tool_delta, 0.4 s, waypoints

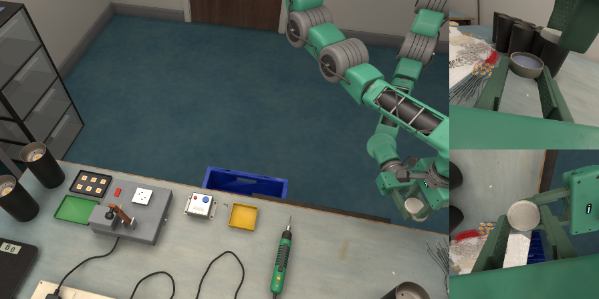R 478 790 420, 0 100 0, -12 0 99, 46. L 507 841 413, 13 1 -99, -99 0 -13, 41. Base. Camera 1751, -1 79 61, 100 1 0

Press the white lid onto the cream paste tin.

R471499499500500499490 L501500500500500500491 B500500500
